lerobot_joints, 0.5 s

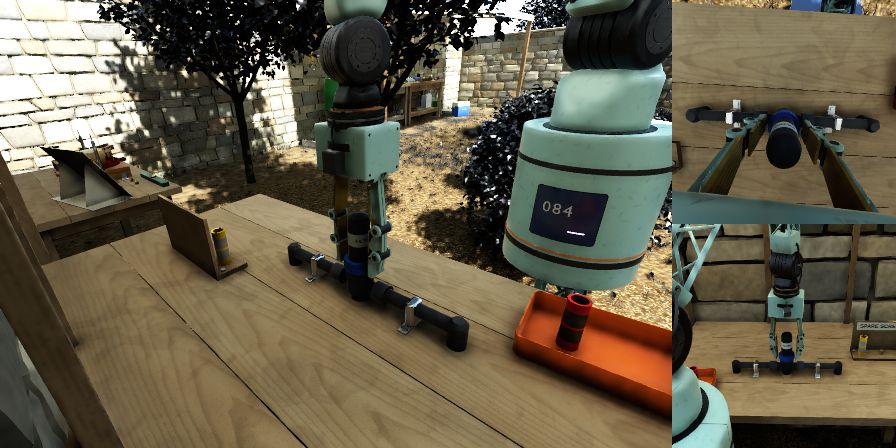R joints 26 43 133 2 5 -23, 530 -244 93, 0 0 -100, 8 100 0, 71. Torso joints 241. Camera 944 116 411, -64 -65 -42, -69 72 -5
{"j1.pos": 26.1, "j2.pos": 42.6, "j3.pos": 132.7, "j4.pos": 1.5, "j5.pos": 4.6, "j6.pos": -22.9, "grip.pos": 40, "t1.pos": 241.0}

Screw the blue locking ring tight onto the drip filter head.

{"j1.pos": 26.1, "j2.pos": 42.7, "j3.pos": 132.8, "j4.pos": 1.3, "j5.pos": 4.5, "j6.pos": -24.5, "grip.pos": 28, "t1.pos": 241.0}
